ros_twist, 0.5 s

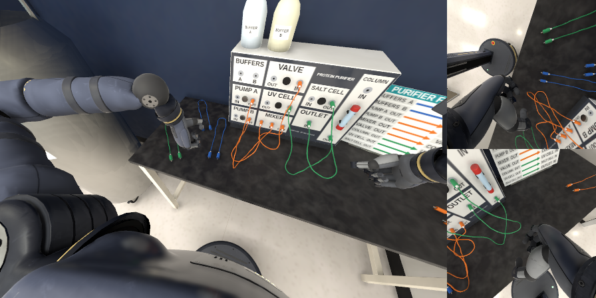R 462 -237 252, 15 66 -74, 49 -70 -52, 21, tips 17 22 107, 17 72 107, 6 43 74, -10 40 66, -22 39 59. L 433 226 241, 69 -46 -56, 54 -19 82, 21, tips 17 -22 106, 17 -72 107, 6 -44 74, -10 -40 66, -21 -38 59. Base. Head 21 52. Camera 121 27 616, 58 22 -78, 36 -93 0

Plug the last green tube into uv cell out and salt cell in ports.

right_twist: {linear: {x: 0.000, y: 0.000, z: 0.000}, angular: {x: 0.00, y: 0.00, z: 0.00}}
right_gripper: {position: 0.021}
right_thumb: {thumb_x: 0.000, thumb_y: 0.000, thumb_z: 0.000}
right_index: {index_x: 0.000, index_y: 0.000, index_z: 0.000}
right_middle: {middle_x: 0.000, middle_y: 0.000, middle_z: 0.000}
right_ring: {ring_x: 0.000, ring_y: 0.000, ring_z: 0.000}
right_little: {little_x: 0.000, little_y: 0.000, little_z: 0.000}
left_twist: {linear: {x: 0.004, y: 0.123, z: -0.100}, angular: {x: -0.52, y: 0.66, z: 1.43}}
left_gripper: {position: 0.021}
left_thumb: {thumb_x: 0.000, thumb_y: 0.000, thumb_z: 0.000}
left_index: {index_x: 0.000, index_y: 0.000, index_z: 0.000}
left_middle: {middle_x: 0.000, middle_y: 0.000, middle_z: 0.000}
left_ring: {ring_x: 0.000, ring_y: 0.000, ring_z: 0.000}
left_little: {little_x: 0.000, little_y: 0.000, little_z: 0.000}
cmd_vel: {linear: {x: 0.000, y: 0.000}, angular: {z: 0.000}}
head: {pan: 0.00, tilt: 0.00}
